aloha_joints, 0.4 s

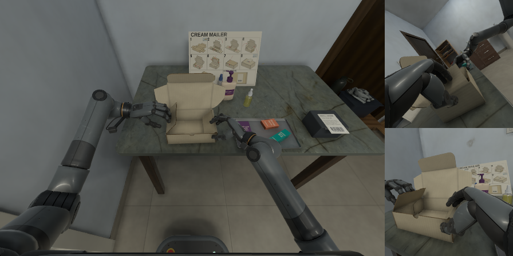R joints -6 24 -17 118 50 -32 18, 544 -93 822, 24 76 -60, 92 1 39, 53, tips 17 19 123, 27 82 124, 6 95 124, -16 86 120. L joints 23 27 -3 87 102 -82 -69, 569 126 844, 6 -63 -77, -8 77 -64, 43, tips 17 -16 124, 26 -74 124, 6 -77 125, -15 -78 121. Torso joints 582. Base. Head 0 50. Camera 122 1 1333, 65 0 -76, 0 -100 0
[0.402, 0.479, -0.044, 1.513, 1.777, -1.424, -1.202, 0.45, 0.017, -0.016, 0.124, 0.026, -0.074, 0.124, 0.006, -0.077, 0.125, -0.015, -0.078, 0.121, -0.102, 0.417, -0.288, 2.063, 0.876, -0.566, 0.316, 0.55, 0.017, 0.019, 0.123, 0.027, 0.082, 0.124, 0.006, 0.095, 0.124, -0.016, 0.086, 0.120, 0.582, 0.000, 0.000, 0.000, 0.002, 0.871]

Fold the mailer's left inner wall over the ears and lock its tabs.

[0.462, 0.507, -0.197, 1.548, 1.629, -1.364, -1.099, 0.48, 0.017, -0.016, 0.124, 0.026, -0.079, 0.125, 0.006, -0.077, 0.125, -0.015, -0.078, 0.121, -0.080, 0.415, -0.295, 2.022, 0.889, -0.601, 0.337, 0.53, 0.017, 0.018, 0.123, 0.027, 0.082, 0.124, 0.006, 0.090, 0.125, -0.016, 0.082, 0.121, 0.580, 0.000, 0.000, 0.000, 0.002, 0.869]
